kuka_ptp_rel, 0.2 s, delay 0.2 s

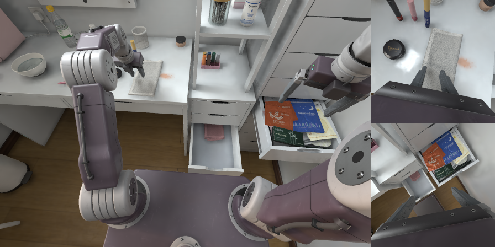R joints 26 -8 99 1 79 -6, 323 -310 1004, 17 -6 -98, -34 -94 0, 110. L joints 12 46 66 6 48 -15, 618 282 814, 36 0 -93, 0 -100 0, 40. Torso joints 478. Camera 9 5 1375, 52 4 -85, 7 -100 0

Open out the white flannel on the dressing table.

R: PTP_REL {A1 0.01, A2 -0.07, A3 0.03, A4 0.00, A5 0.02, A6 -0.01}
L: PTP_REL {A1 -0.06, A2 0.59, A3 -1.33, A4 -0.22, A5 0.66, A6 0.18}
